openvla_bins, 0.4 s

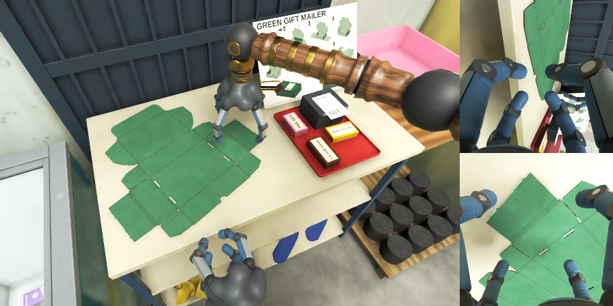R 30 -91 870, 1 62 78, -71 55 -43, 147, tips 0 -83 179, 83 0 179, 0 83 179, -83 0 179. L -32 222 639, -36 -40 84, -77 -39 -51, 44, tips 0 32 179, 32 0 179, 0 -32 179, -32 0 179. Base. Camera 1530, 0 -62 -78

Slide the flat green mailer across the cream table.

131 131 154 128 128 128 192 128 128 128 128 128 128 128 128 128 128 128 128 128 128 128 128 128 128 58 128 128 128 128 128 128 128 128 128 128 128 128 128 128 128
